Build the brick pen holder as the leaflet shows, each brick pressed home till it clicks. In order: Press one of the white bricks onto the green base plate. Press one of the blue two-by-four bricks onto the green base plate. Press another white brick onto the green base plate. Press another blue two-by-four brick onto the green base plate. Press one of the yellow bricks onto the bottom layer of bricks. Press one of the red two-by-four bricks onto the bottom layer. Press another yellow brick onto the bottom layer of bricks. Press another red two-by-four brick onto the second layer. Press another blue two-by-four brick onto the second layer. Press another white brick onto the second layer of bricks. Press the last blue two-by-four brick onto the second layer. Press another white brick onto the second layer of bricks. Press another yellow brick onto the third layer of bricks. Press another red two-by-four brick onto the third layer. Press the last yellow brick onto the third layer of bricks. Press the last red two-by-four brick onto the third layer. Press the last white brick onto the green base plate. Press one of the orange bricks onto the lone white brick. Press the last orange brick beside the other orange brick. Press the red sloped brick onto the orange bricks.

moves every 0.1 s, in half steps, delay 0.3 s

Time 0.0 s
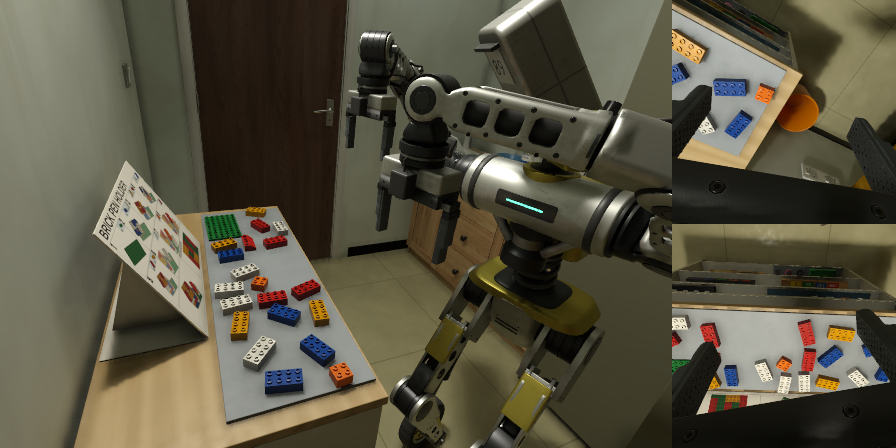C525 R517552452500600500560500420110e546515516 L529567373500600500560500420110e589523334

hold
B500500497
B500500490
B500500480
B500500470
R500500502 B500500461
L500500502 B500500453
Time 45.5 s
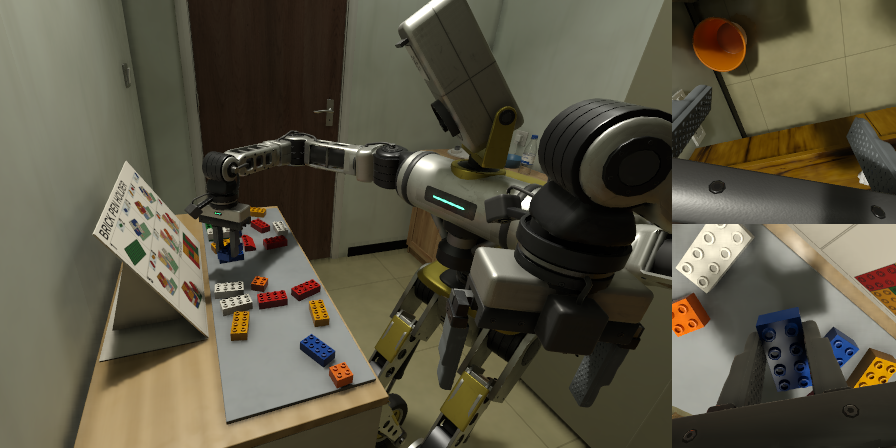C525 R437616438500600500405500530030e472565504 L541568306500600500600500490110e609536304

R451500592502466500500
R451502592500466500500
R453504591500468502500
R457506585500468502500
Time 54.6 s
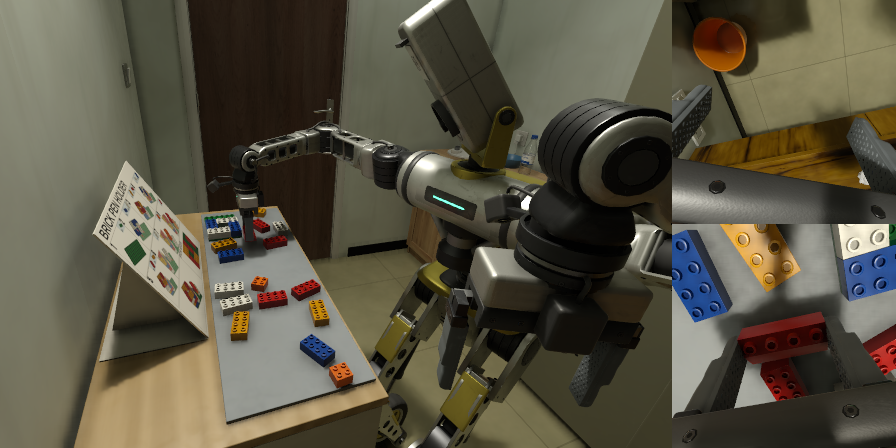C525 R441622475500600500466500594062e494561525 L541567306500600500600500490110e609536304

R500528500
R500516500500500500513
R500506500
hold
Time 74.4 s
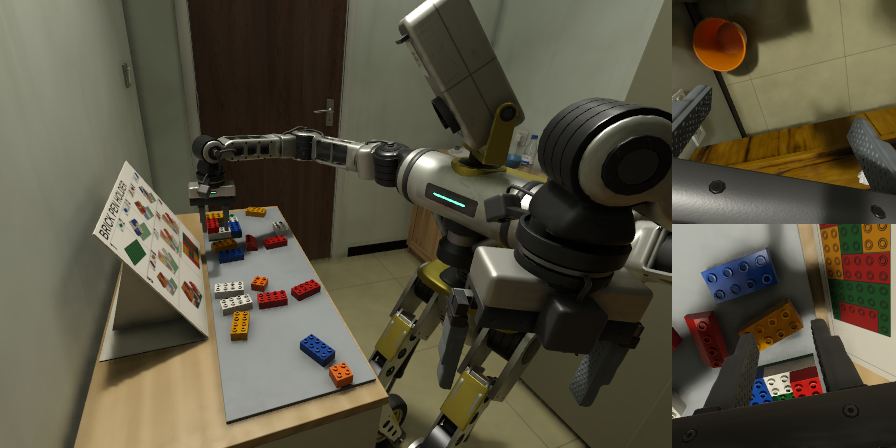C525 R424614461499600500406499467043e477564510 L541567306500600500600500490110e610535304

R541504409500506500500
R541506409500506500500e472508449
R539508411500506500500e474506446
R541508413500508500500e476510440
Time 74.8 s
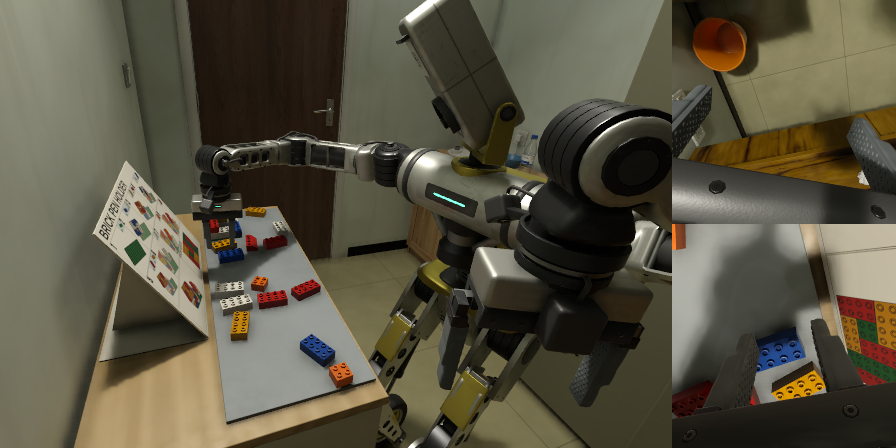C525 R433615441500600500404500472043e472567502 L541567306500600500600500490110e610535304

R541508411500508500500e477510432
R541510411500506498500
R539512411498506500500
R539514415498506500500
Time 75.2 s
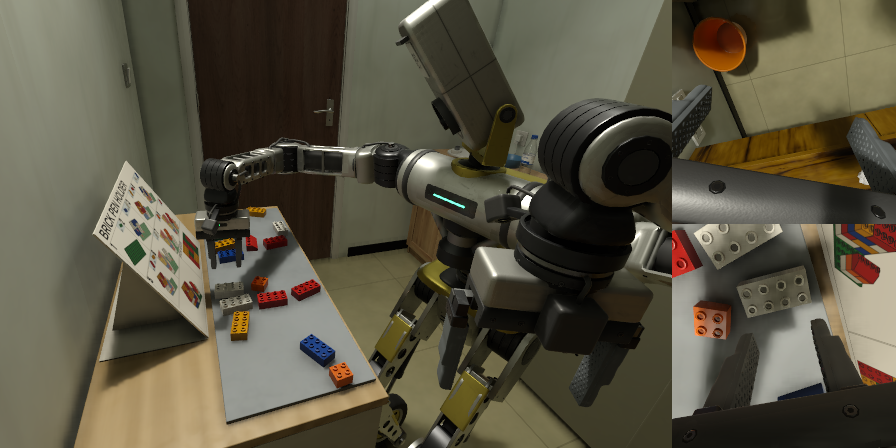C525 R442616421499600500403500477043e465569489 L541567306500600500600500490110e609535304

R538516420500506500500
R531518432500506500500
R523520449
R513516470498504500500
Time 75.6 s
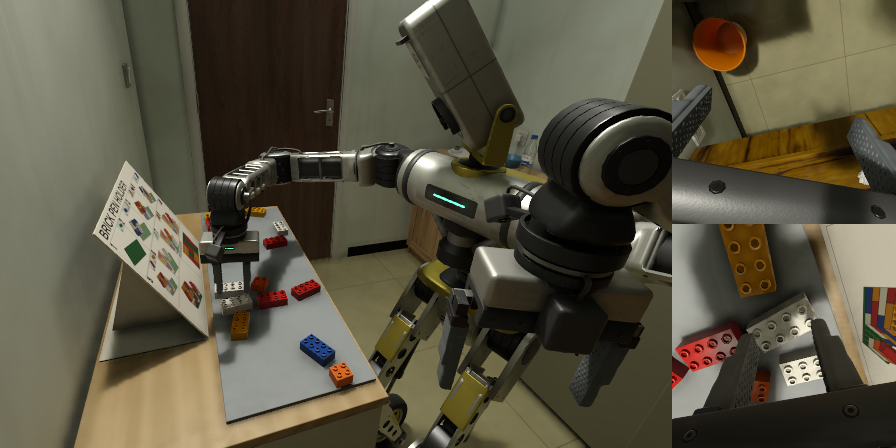C525 R451619402500600500402500482043e462572473 L541567306500600500600500490110e609535304

hold
R500500498500500500500
R500500500
hold
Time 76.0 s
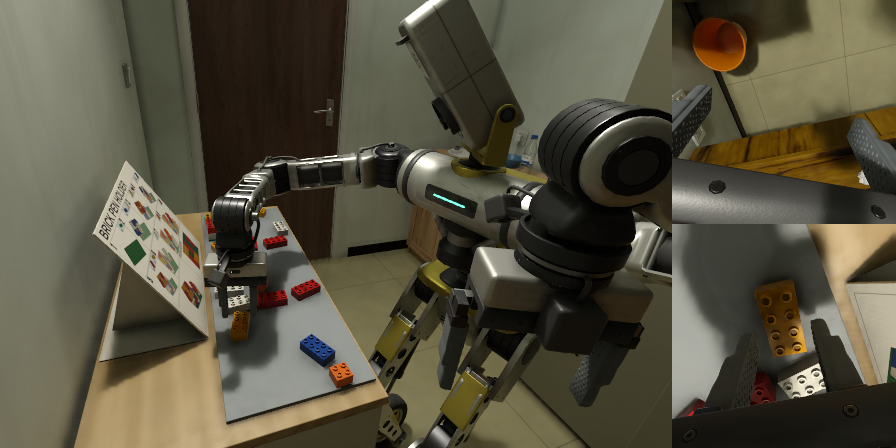C525 R456622390500600500401500486043e462574462 L541567306500600500600500490110e609535304

R500510500
R500528500
R500536500
R500526500
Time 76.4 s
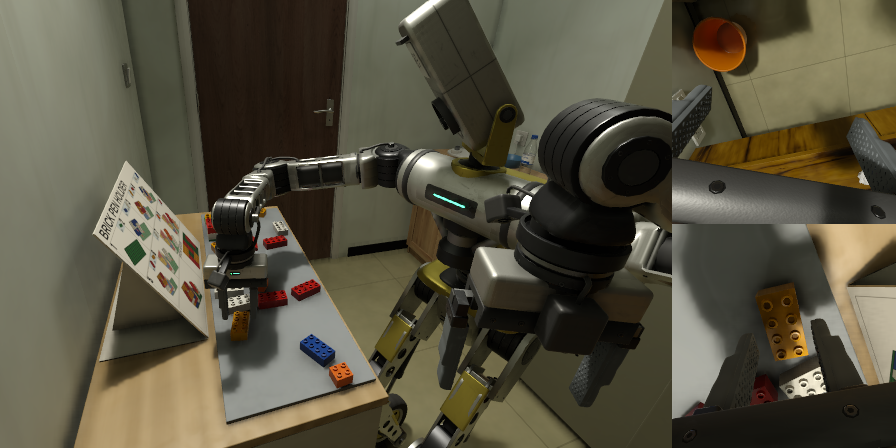C525 R456623390500600500401500486043e462574462 L541567306500600500600500490110e609535304

R500514500
hold
hold
R500500500500500500460
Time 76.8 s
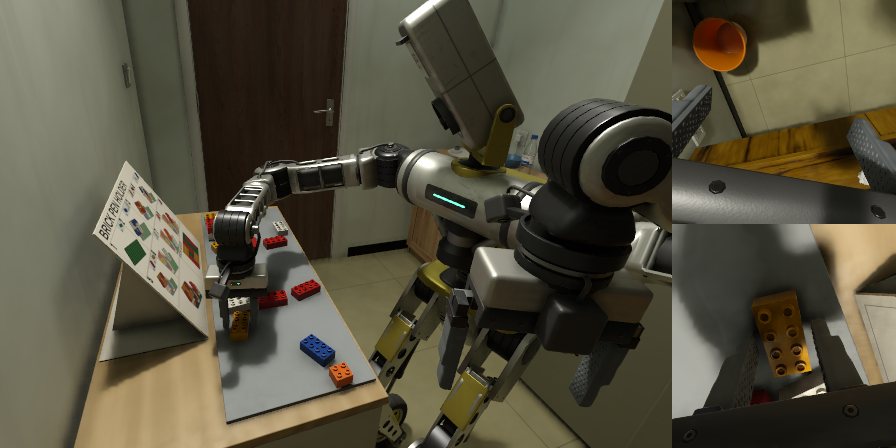C525 R456629390500600500401500486043e462577462 L541567306500600500600500490110e609535304

R500500500500500500460
R500500500500500500469
hold
R500498500
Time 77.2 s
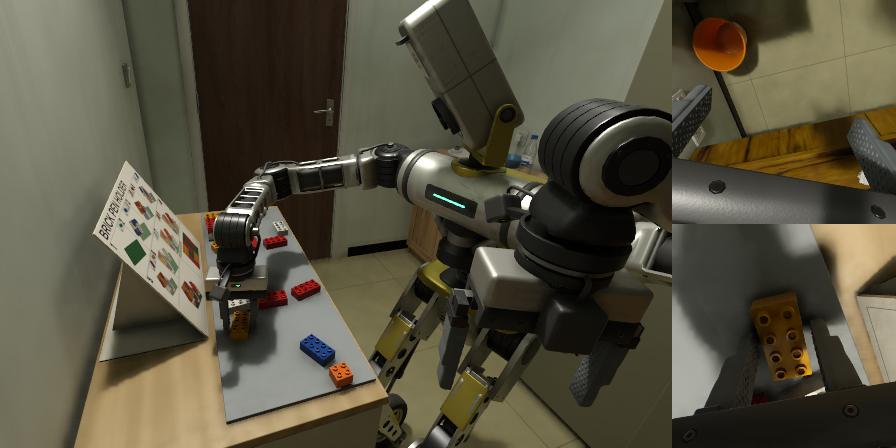C525 R456629390500600500401500486042e462577462 L541567306500600500600500490110e609535304

R500484500
R498468502
R494458519500510500500
R490454537500520500500
R479458567500528500500
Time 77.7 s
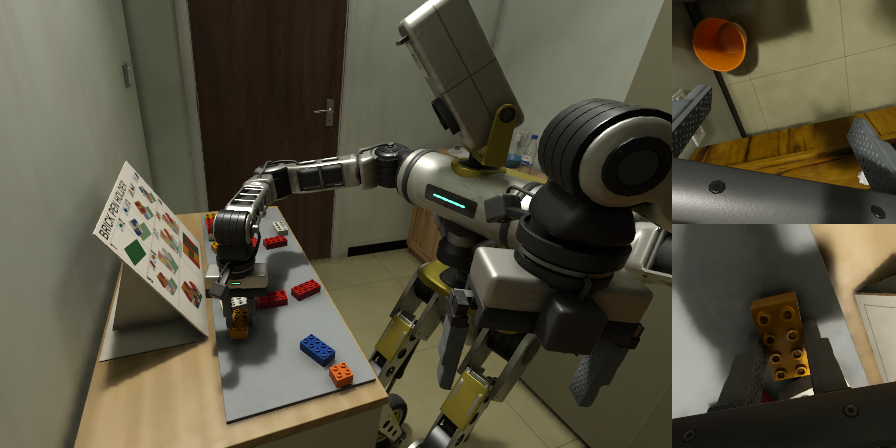C525 R456627390500600500401500486030e462576462 L541567306500600500600500490110e609535304

R471470589500534498500
R468478600500536498500
R468484602502536500500
R466486602502538500500
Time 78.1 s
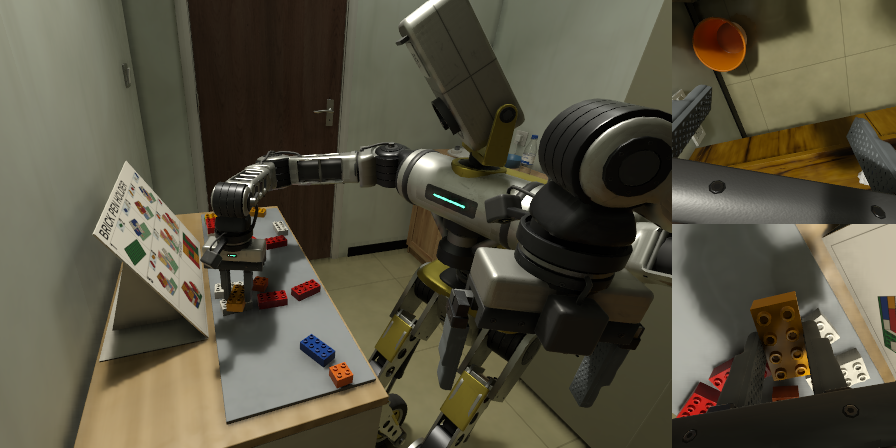C525 R453618401500600500400500502030e462572470 L541568306500600500600500490110e609535304

R466488602500538500500
R466490602500536500500
R468492602500536500500
R468492602500536500500
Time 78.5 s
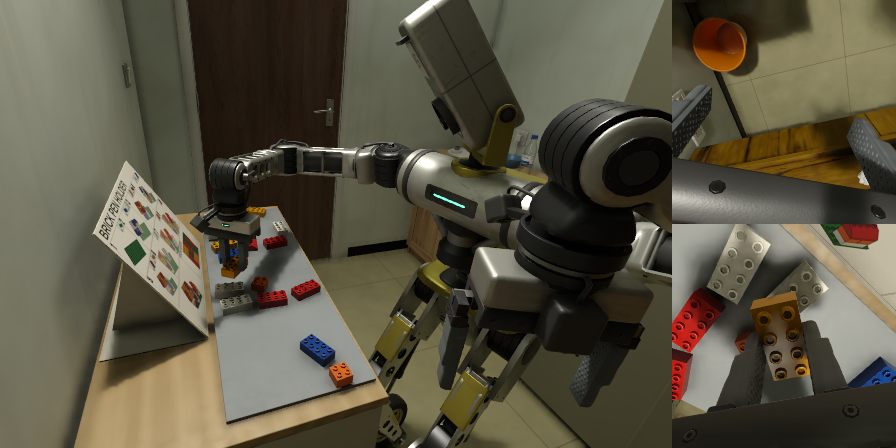C525 R446614424500600500405500531030e466570490 L541568306500600500600500490110e609535304

R467494604502536500500
R467496604502538500500
R466498602500538500500
R466498602500536500500
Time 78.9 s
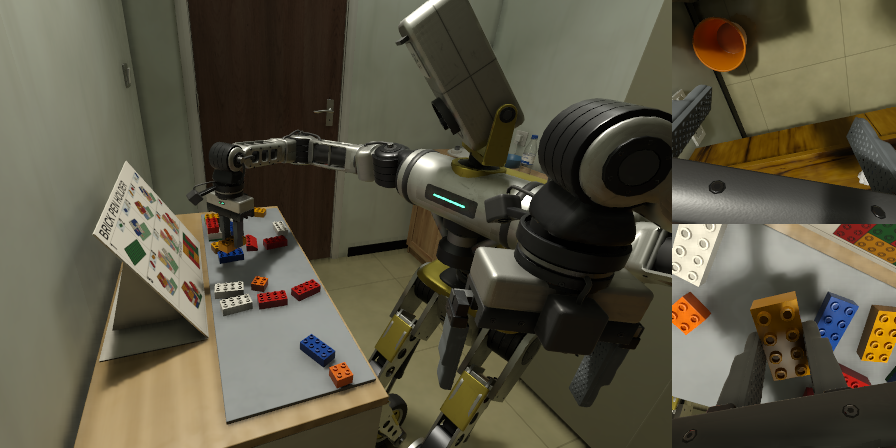C525 R438612447500600499417500556030e475566507 L541567306500600500600500490110e609535304

R466500602502536500500
R470504594502536500500
R473508583500536500500
R481512564500530502500
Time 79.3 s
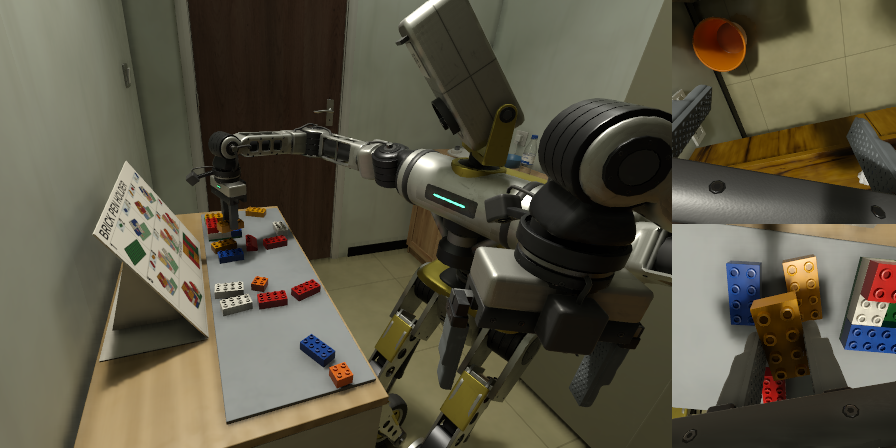C525 R432612467500600499434501575030e484563517 L541567306500600500600500490110e609535304

R486516542500522502500
R492514521502514500500
R497512506
R500508500
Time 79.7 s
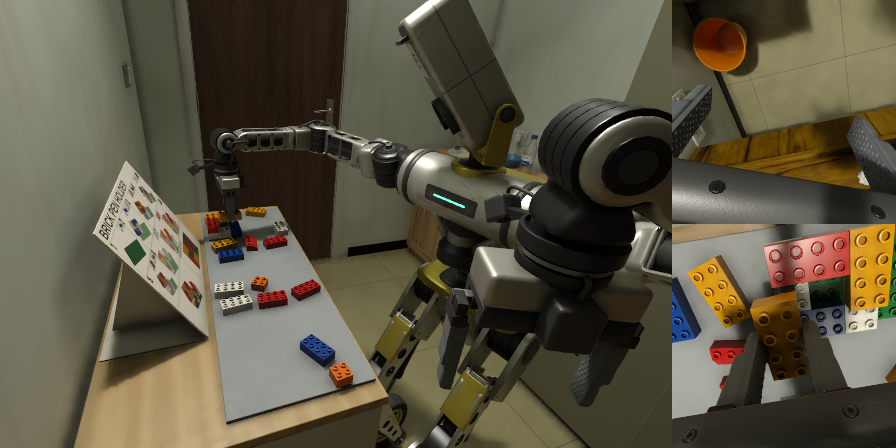C525 R426613485500600499456501590030e489561522 L541567306500600500600500490110e609535304

hold
hold
hold
R500514498
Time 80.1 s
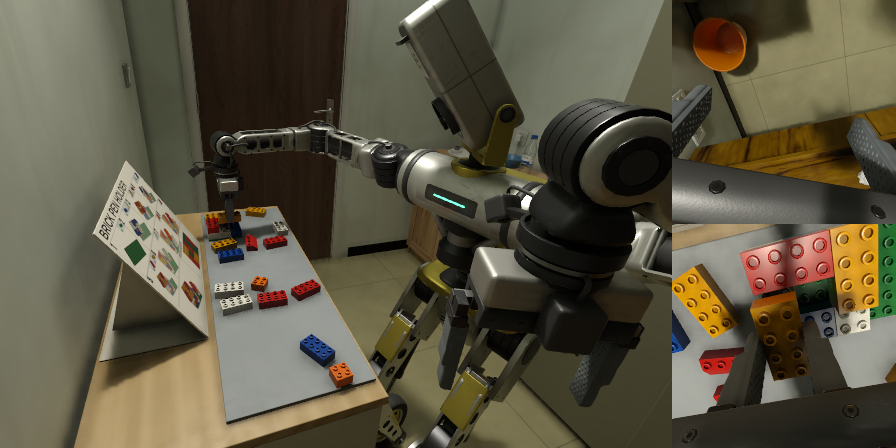C525 R425616488500600500461500592030e489561522 L541567306500600500600500490110e609535304

R500524498498498500500
R500524500
R500518500
R498514500
R498512500
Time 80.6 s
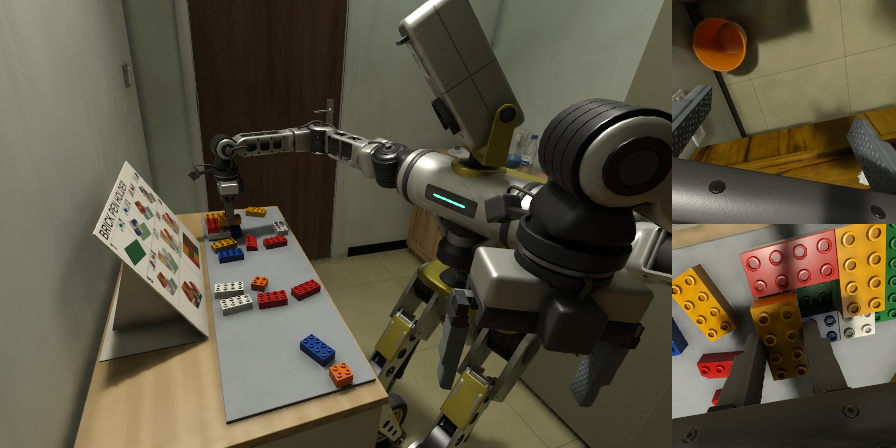C525 R425619487500600500461500592030e489561522 L541567306500600500600500490110e609535304

R500514500
R500518500
R500526500
R500532500
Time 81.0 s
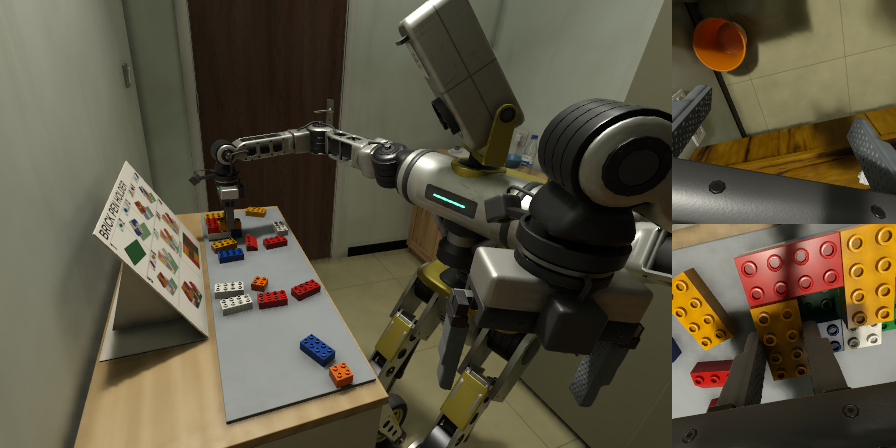C525 R425622488500600499461501592030e489561522 L541567306500600500600500490110e609535304

R500518500
R500506500
R500504500500500500500
hold
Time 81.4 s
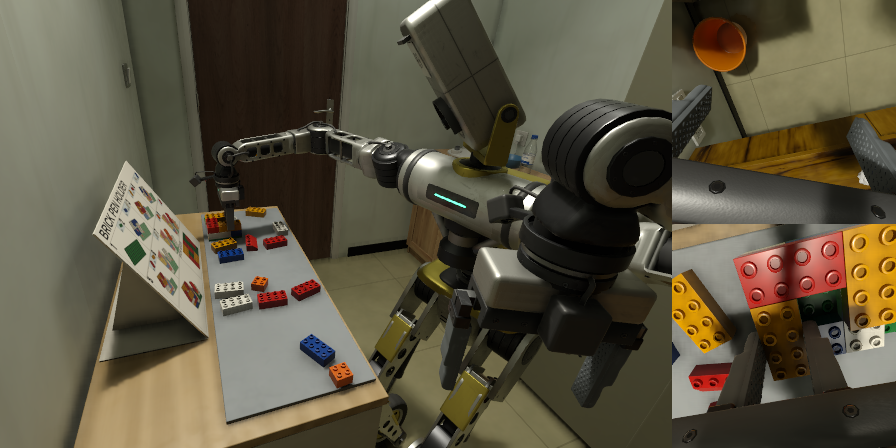C525 R425623488499600499461500592030e488561522 L542568306500600500600500490110e609535304

hold
hold
R500504500500500500510
hold
hold
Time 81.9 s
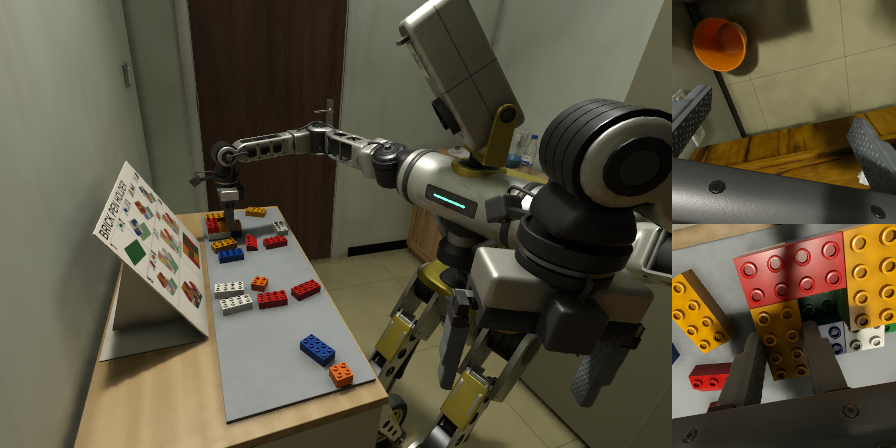C525 R425623488500600500461500592030e489561522 L541567306500600500600500490110e609535304

hold
R502490500500500500503
R500476500
R504462496
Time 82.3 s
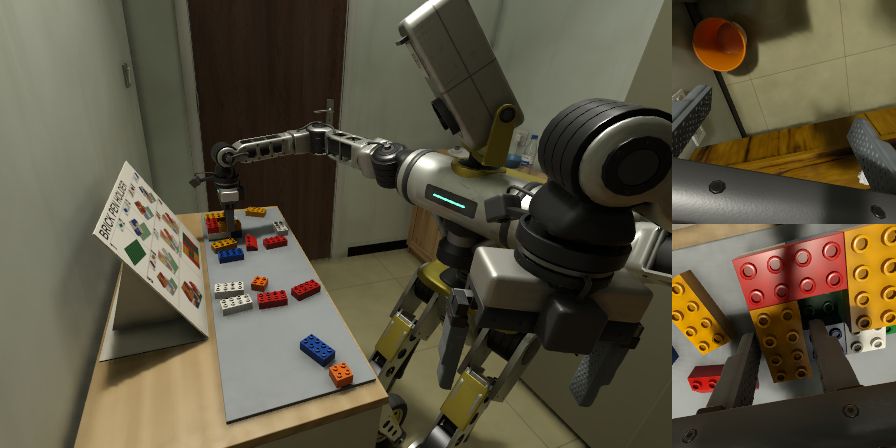C525 R425624488500600500461500592040e489561522 L541567306500600500600500490110e609535304

R513452487500496500500
R530458465500494500500
R554476438500492500500
R568494424500490500500
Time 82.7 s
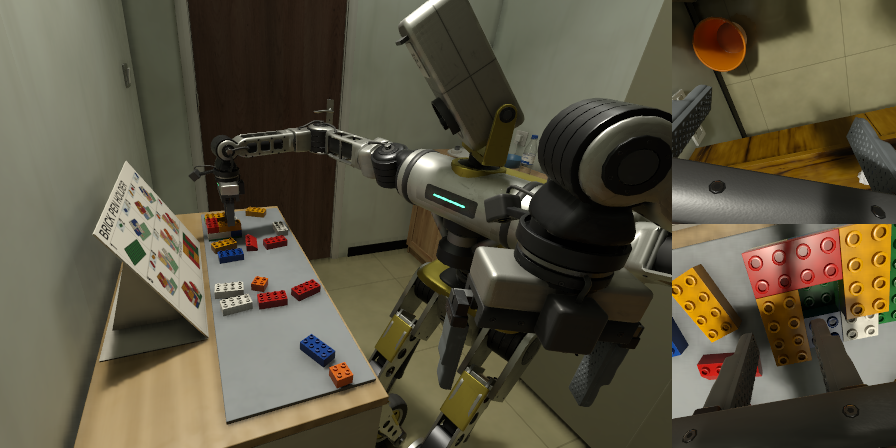C525 R425619487500600500461500592043e489561522 L541567306500600500600500490110e609535304

R572502420500490500500
R574504418500490498500
R574506418500490498500
R572508418500490498500
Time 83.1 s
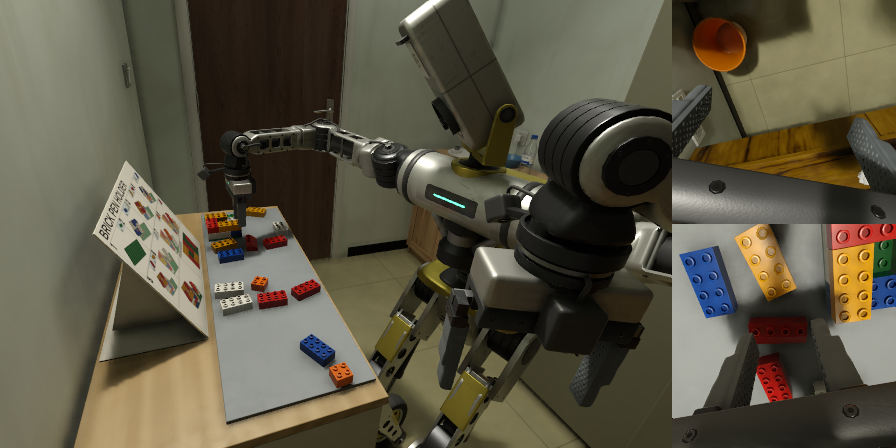C525 R438613473499600500454500589043e491560523 L541567306500600500600500490110e609535304

R572510418500490500500
R572510420500490500500e464514466 Le498500500
R574512420498490498500
R572512418498492498500
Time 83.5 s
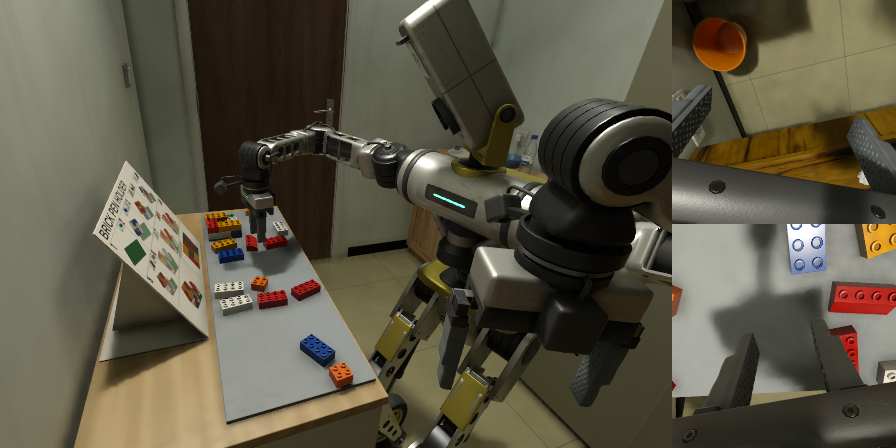C525 R454614455500600500447500585043e487561520 L541567306500600500600500490110e609535304

R572516420500492498500
R568518424500490500500
R563518431500490500500
R550520442500492498500
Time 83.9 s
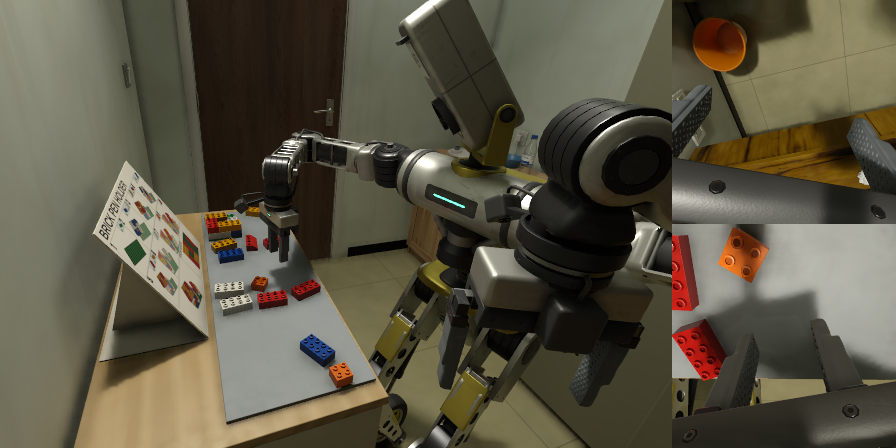C525 R470617437500600500442500581043e478565511 L541567306500600500600500490110e609535304

R536522458500492498500
R522516476
R507506491498498500500
hold
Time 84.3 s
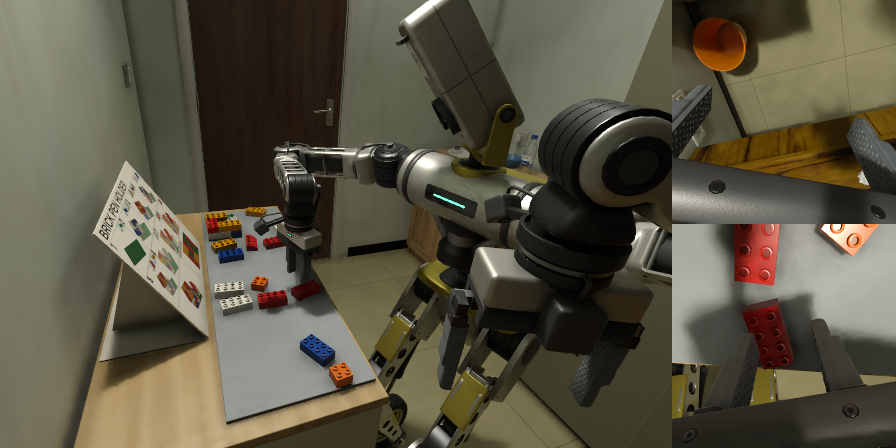C525 R483621423500600500436500577043e468572494 L541567306500600500600500490110e609535304

hold
R500500500
R500510500
R500530500
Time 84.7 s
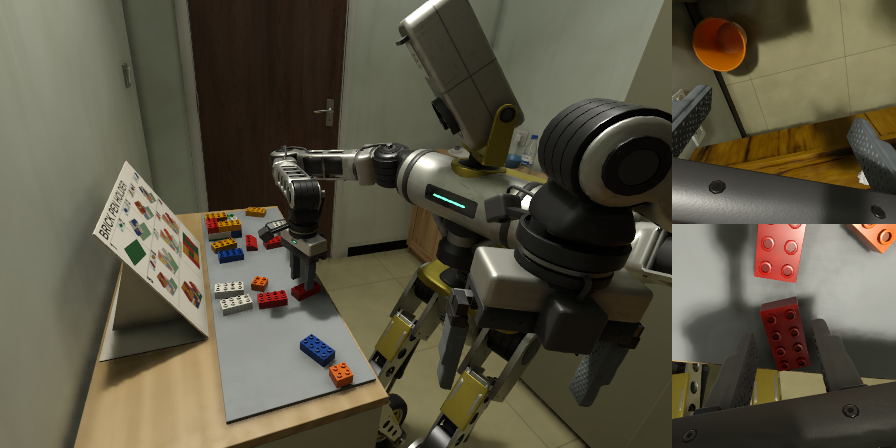C525 R485623421500600500435500576043e467574491 L541567306500600500600500490110e609535304

R500536500
R500526500e502504500
R500514500e500498500
hold
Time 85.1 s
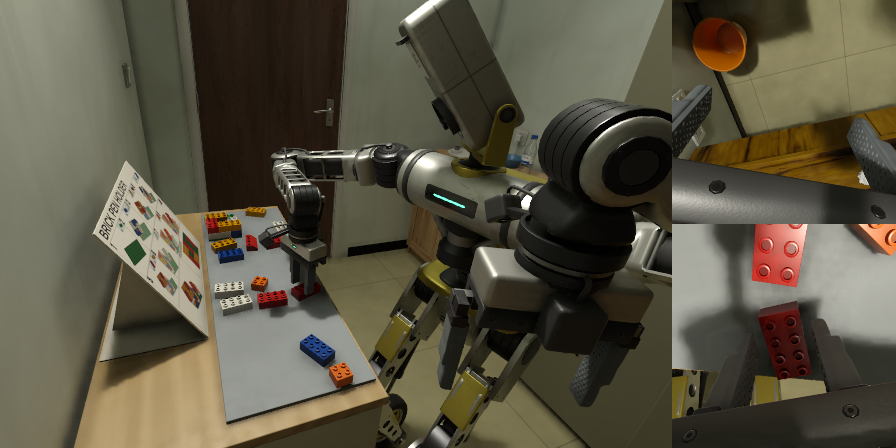C525 R485627421500600500435500576043e467575491 L541567306500600500600500490110e609535304

hold
R500500500500500500460
R500500500500500500460
R500500500500500500465
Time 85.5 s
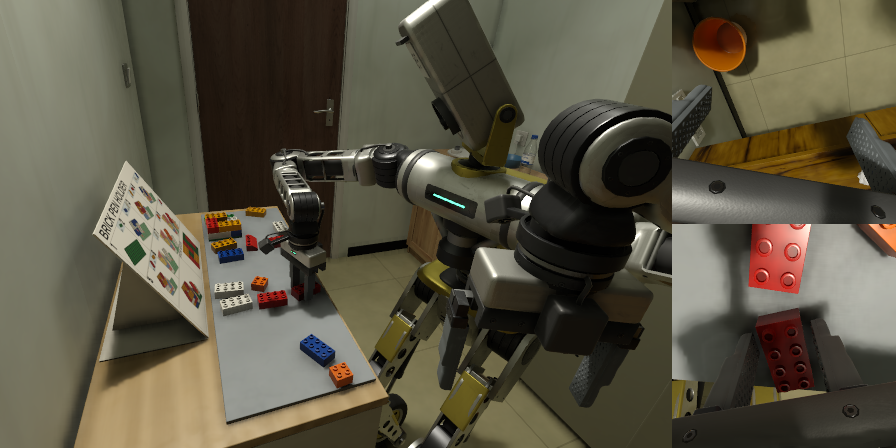C525 R485630421500600500435500576043e467575491 L541568306500600500600500490110e609536304

hold
R500498502500498500500
R498486504500492500500
R493472509500484500500
R480466524500476500500
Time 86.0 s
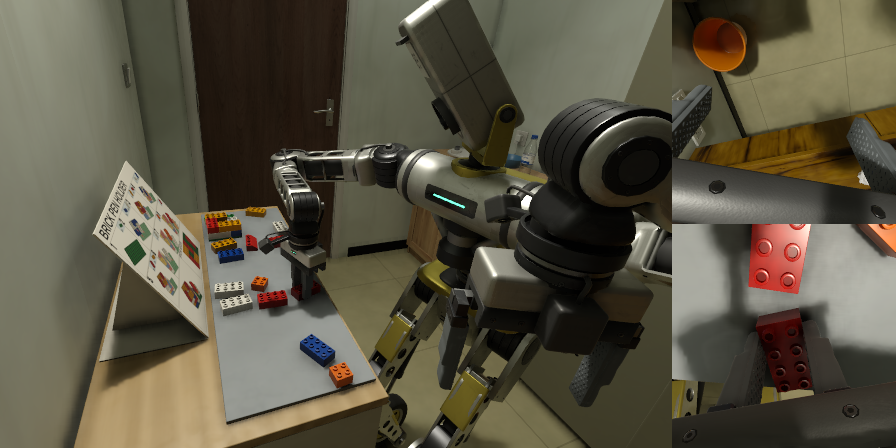C525 R485629421500600500435500576030e467575491 L541567306500600500600500490110e609536304

R466468544500470500500
R452472561500468500500
R445476572502468500500
R441478575502468500500
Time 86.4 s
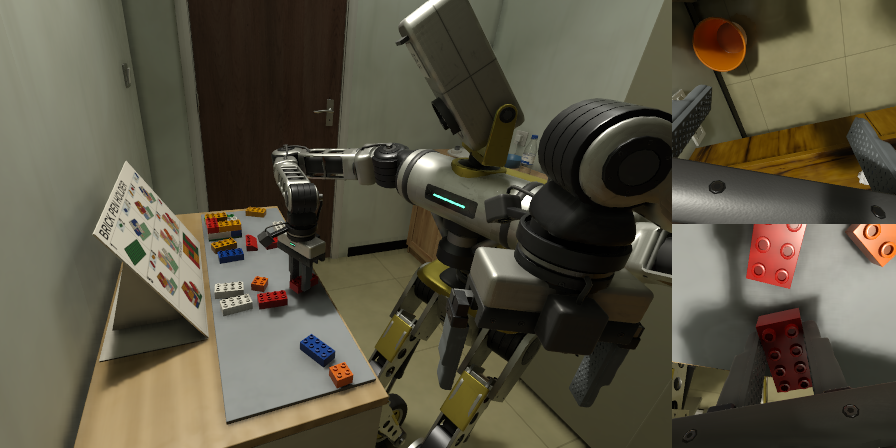C525 R483624424500600500426500568030e468573495 L541568306500600500600500490110e609535304

R441482575500468500500
R441484575500468500500
R442486577500466502500
R442488577500466502500
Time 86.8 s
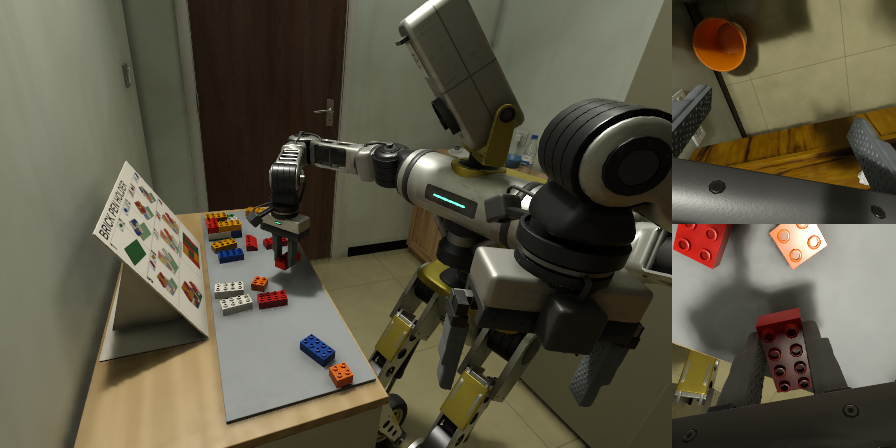C525 R471619439500600500412500548030e477566511 L541567306500600500600500490110e609536304

R442488577500468500500
R440490577502468500500
R439490575502466500500
R441492575500466502500
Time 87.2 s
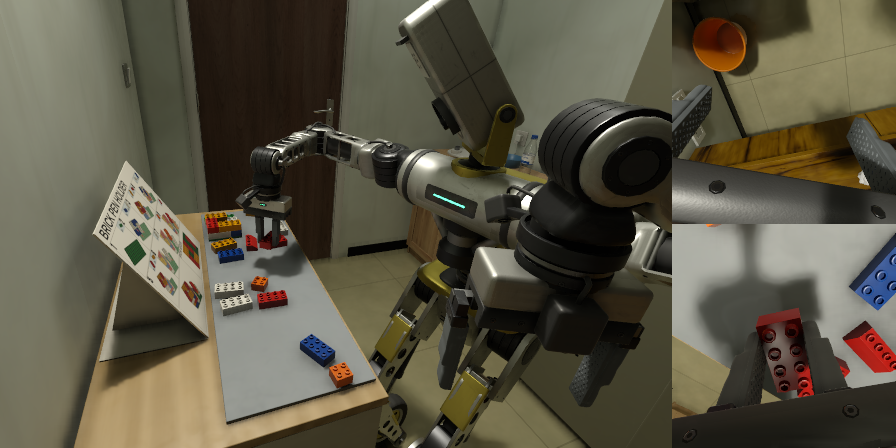C525 R458616455500600499403500525030e488561521 L541567306500600500600500490110e609536304

R442494577500466502500
R442496577500468500500
R442496577502468500500
R443500574502466502500
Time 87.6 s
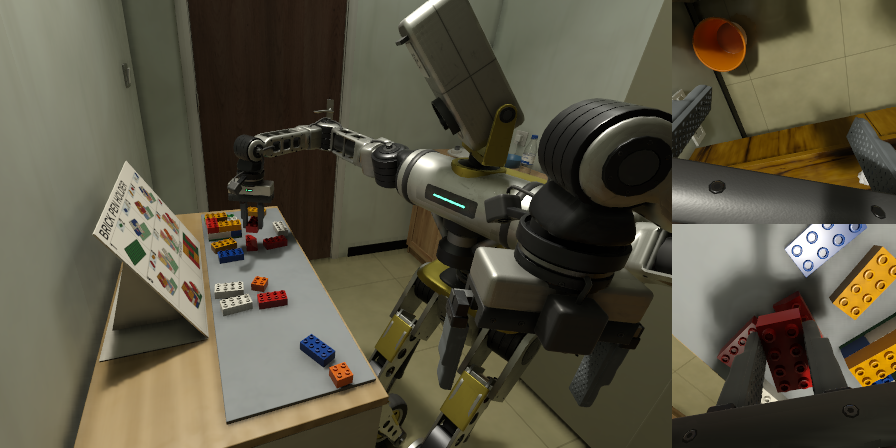C525 R445613472500600499400500500030e494558526 L541567306500600500600500490110e609536304

R447504566500468502500
R459510551500472502500
R472514535502478500500
R486512520502488500500
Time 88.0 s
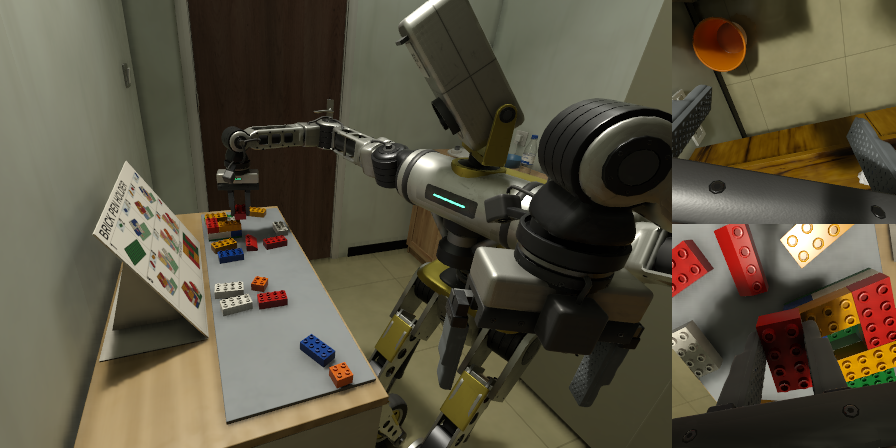C525 R434613487500600500402500479030e494558526 L541567306500600500600500490110e609536304

R496510504
R500508500
hold
hold
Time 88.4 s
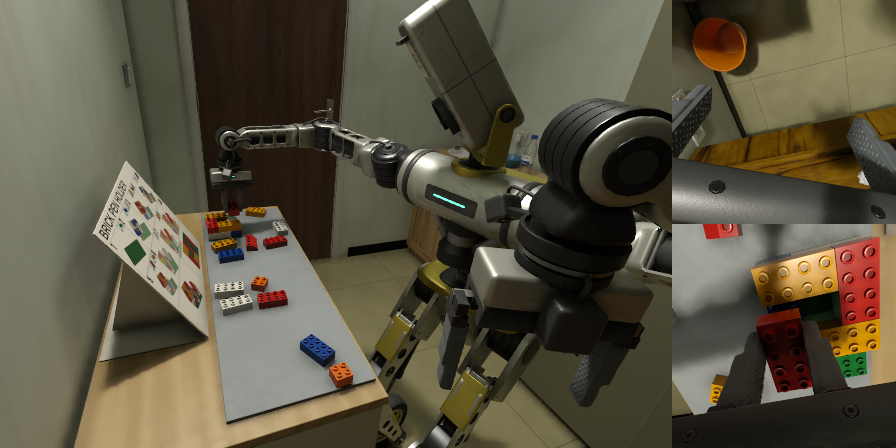C525 R425615498500600500408500461030e492559524 L541567306500600500600500490110e609536304

hold
R500512498
R500524496
R500526496
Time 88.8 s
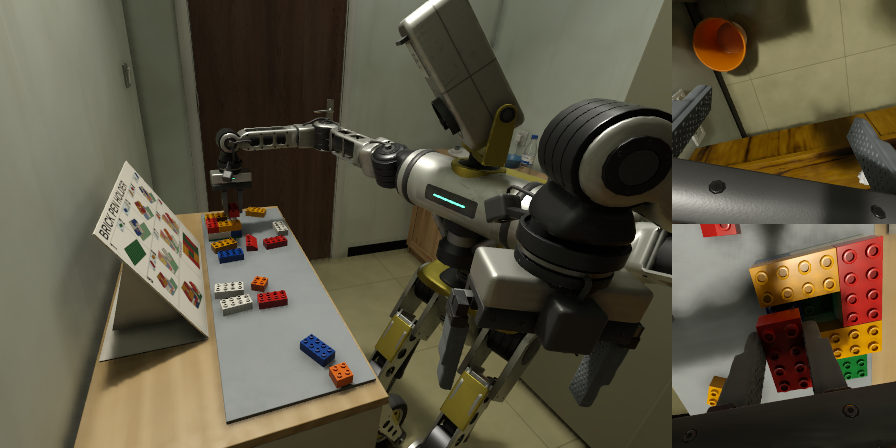C525 R425616498500600500408500461030e492559525 L541567306500600500600500490110e609536304

R500518496
R500512498
R500510500
R500514500
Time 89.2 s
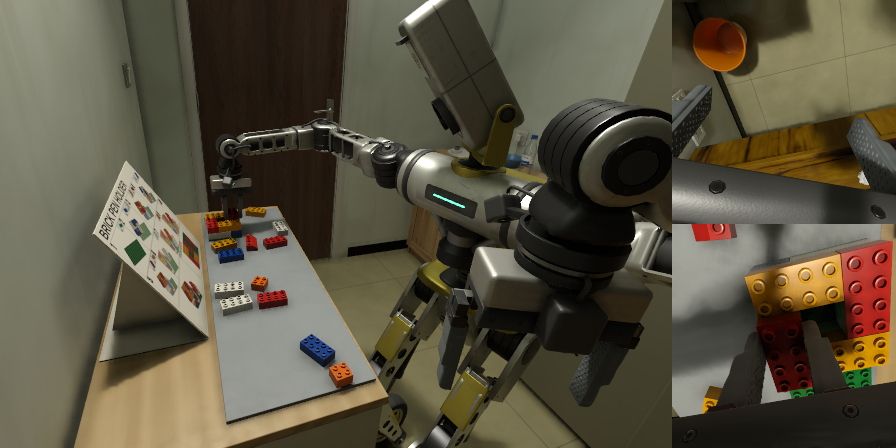C525 R425621497500600500408500461030e492559524 L541567306500600500600500490110e609536304

R500518500498500500500
R500526500496500498500
R500532500496500496500
R500518500500500498500
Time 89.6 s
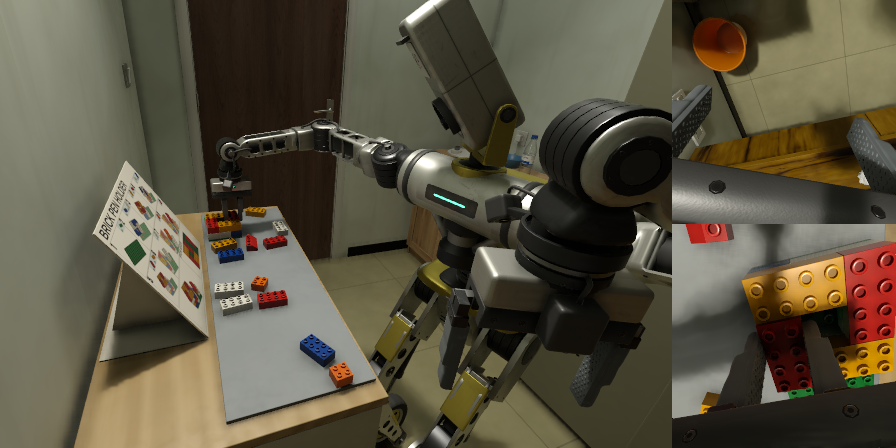C525 R425622497500600500408500461030e492559524 L541567306500600500600500490110e609535304

R500506500502498500500
R500504500
R500504500502500500500
hold
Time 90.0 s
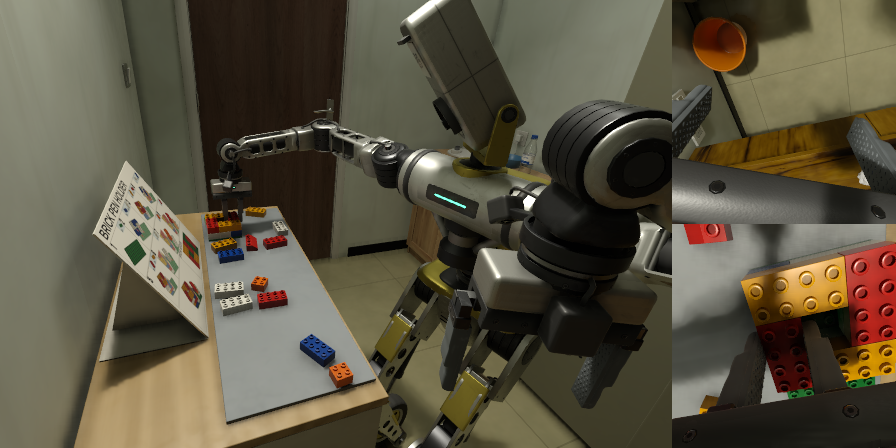C525 R425623497500600499408500461030e492559524 L542568306500600500600500490110e609536304

hold
R500504500502500500510
hold
hold
hold
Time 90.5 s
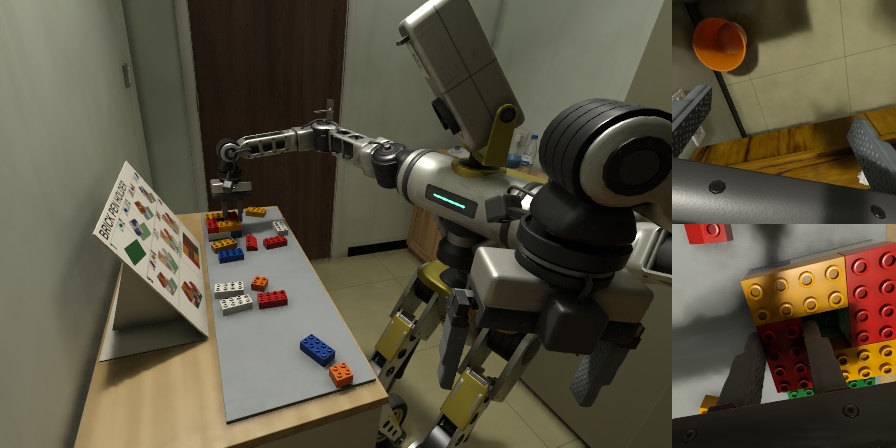C525 R425623497500600499408500460030e492559524 L541567306500600500600500490110e609536304

R500496502
R500484502
R500468500
R499450494
R502444484
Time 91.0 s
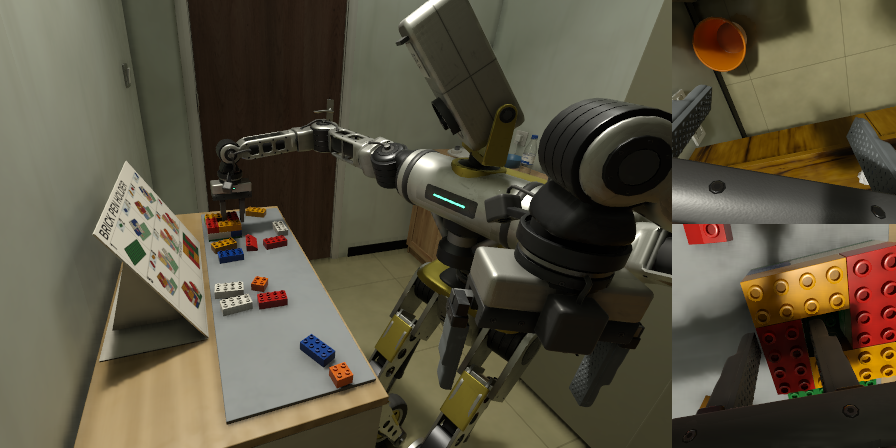C525 R425624497500600500408500460040e492560524 L541567306500600500600500490110e609535304

R510466457500498500500
R515494432500498500535
R518510420
R518516418500498500500
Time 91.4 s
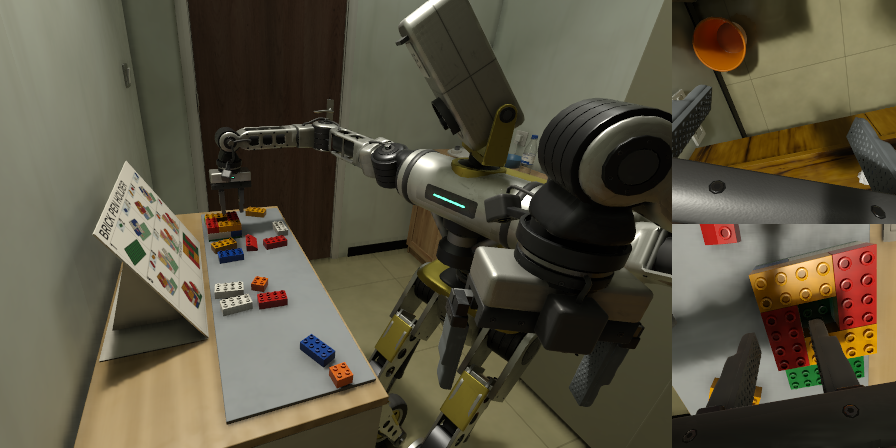C525 R425615496500600500408500461040e492559524 L541567306500600500600500490110e609535304

R516518420
R518520420
R518524420
R516526426498498500500
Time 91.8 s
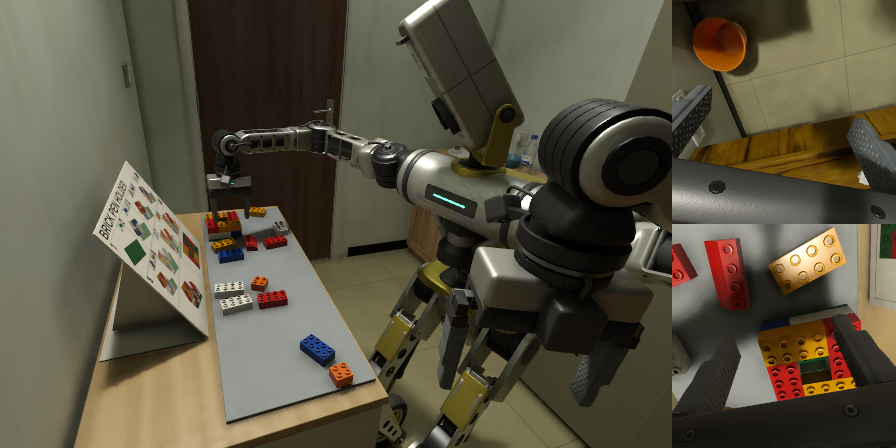C525 R429614479500600500409500459075e488561521 L541567306500600500600500490110e609535304

R512528442
R508524459
R504514479
hold
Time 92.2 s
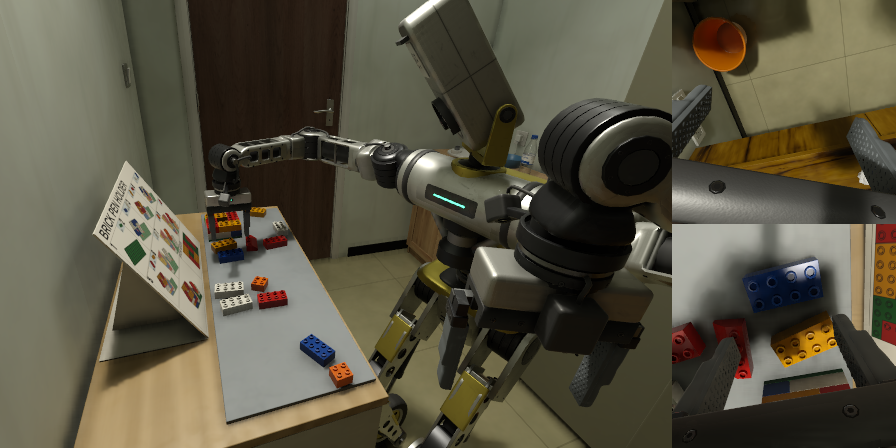C525 R433619462500600500409500458075e482565515 L541567306500600500600500490110e609535304

R500500500
R500500500
R500504500
R500520500
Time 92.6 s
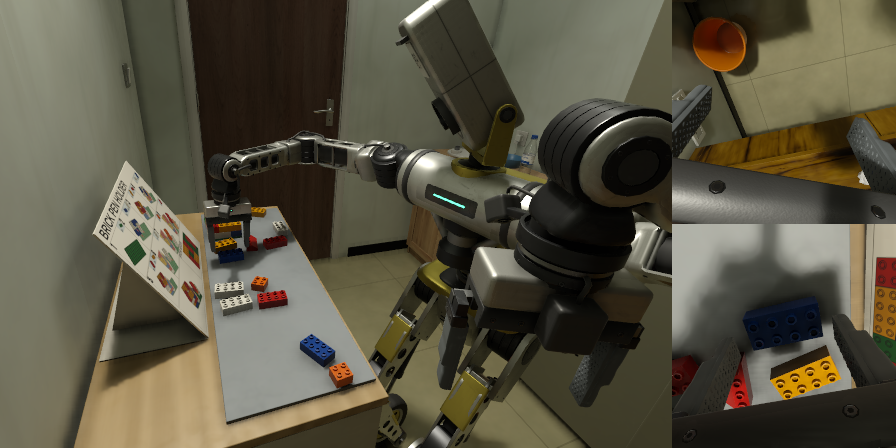C525 R434623456500600500409499458075e479567513 L541567306500600500600500490110e609535304

R500534500
R500532500
R500520500
hold
